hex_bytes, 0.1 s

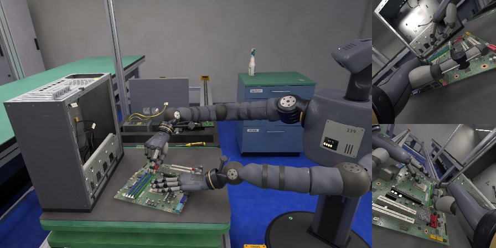R -130 517 776, -15 94 -31, -40 -34 -85, 0, tips 33 78 94, 29 110 121, 5 40 64, -10 37 59, -22 38 55. L -47 565 656, -47 88 6, 87 48 -11, 96, tips 123 -11 37, 22 -114 120, 4 -153 102, -18 -145 98, -39 -125 83. Camera 553, -1 40 92, 100 4 0

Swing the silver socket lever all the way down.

800800800800800800FFF8008008008008008008008008008008008008008008008067FB80E8008008000008008008008057ED7F8800800800800800800800800800
